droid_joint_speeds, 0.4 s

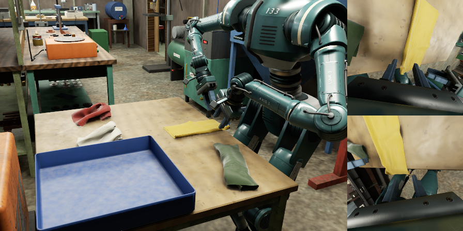R joints 40 77 -90 139 65 -36 56, 209 -150 53, -1 59 -81, 1 -81 -59, 36. L joints 27 40 -63 130 52 -69 72, 274 21 64, 1 -55 -83, -1 -83 55, 42. Torso joints 435. Base. Camera 873 958 518, -37 -85 -37, -92 40 2

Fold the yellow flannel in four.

[-0.06, 0.10, -0.08, -0.13, 0.48, 0.31, -0.60, 0.67, -0.49, 0.32, -0.06, 0.22, -0.28, 0.57, -0.10, 0.62, 0.000, 0.000, 0.000, 0.000]
